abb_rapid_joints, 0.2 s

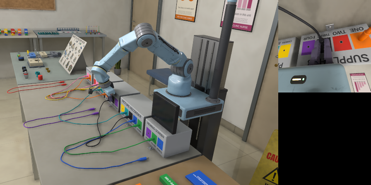R joints -19 55 -45 105 19 66 117, 499 -99 60, -32 0 -95, 0 -100 0, 11. Torso joints 558. Base. Camera 1020 1116 630, -48 -80 -37, -87 49 7
MoveAbsJ [-18.9,55.3,-44.9,105.1,19.0,66.5,116.7], vmax, fine, tool0;
g_MoveTo 11.1;
Set_torso [557.5];
Set_base [0.0,0.0,0.0];

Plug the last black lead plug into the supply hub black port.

MoveAbsJ [-19.0,55.2,-44.9,106.2,18.3,66.7,116.5], vmax, fine, tool0;
g_MoveTo 0.0;
Set_base [0.0,-0.1,0.0];
